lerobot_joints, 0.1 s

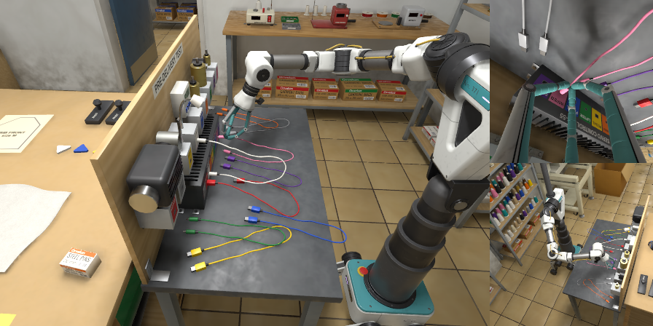R joints 53 57 -48 84 -115 71 100, 668 -346 58, 40 7 -91, -16 99 1, 2, tips 0 -10 199, 4 4 199, -5 4 198. Torso joints 351. Base. Camera 561 629 740, 3 -77 -64, -100 -4 1
{"j1.pos": 52.8, "j2.pos": 56.8, "j3.pos": -47.7, "j4.pos": 84.4, "j5.pos": -115.2, "j6.pos": 71.4, "j7.pos": 99.9, "grip.pos": 1, "thumb_x.pos": 0.0, "thumb_y.pos": -10.3, "thumb_z.pos": 198.7, "index_x.pos": 4.3, "index_y.pos": 3.6, "index_z.pos": 199.0, "middle_x.pos": -4.7, "middle_y.pos": 4.5, "middle_z.pos": 198.0, "t1.pos": 350.9, "forward.pos": 0.0, "left.pos": 0.0, "turn_left.pos": 0.0}

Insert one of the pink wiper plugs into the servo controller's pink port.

{"j1.pos": 53.8, "j2.pos": 55.5, "j3.pos": -47.7, "j4.pos": 82.4, "j5.pos": -115.5, "j6.pos": 71.4, "j7.pos": 98.9, "grip.pos": 0, "thumb_x.pos": 0.0, "thumb_y.pos": -4.6, "thumb_z.pos": 197.0, "index_x.pos": -3.8, "index_y.pos": -2.0, "index_z.pos": 195.6, "middle_x.pos": -0.5, "middle_y.pos": -0.1, "middle_z.pos": 196.0, "t1.pos": 350.9, "forward.pos": 0.0, "left.pos": 0.0, "turn_left.pos": 0.0}
